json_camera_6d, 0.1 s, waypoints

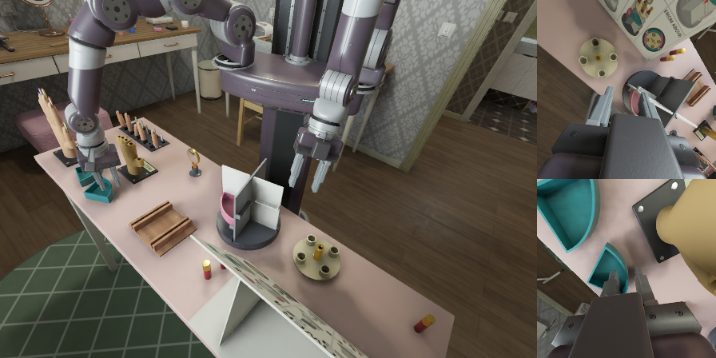R -486 13 808, -9 74 66, 85 -29 43, 30. L 84 10 624, -26 88 39, -97 -23 -11, 46. Base. Camera 618, 9 -75 -66
{"right": {"position": [-0.486, 0.013, 0.808], "rotation": [-0.513, -0.603, 0.612, 0.854, -0.286, 0.434], "gripper": 0.030}, "left": {"position": [0.084, 0.010, 0.624], "rotation": [0.010, 0.410, -0.912, -0.966, -0.232, -0.115], "gripper": 0.046}, "base": [0.000, 0.000, 0.000]}

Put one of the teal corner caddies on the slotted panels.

{"right": {"position": [-0.487, 0.024, 0.818], "rotation": [-0.513, -0.598, 0.615, 0.854, -0.284, 0.436], "gripper": 0.030}, "left": {"position": [0.085, 0.010, 0.624], "rotation": [0.010, 0.411, -0.912, -0.966, -0.231, -0.115], "gripper": 0.046}, "base": [0.000, 0.000, 0.001]}
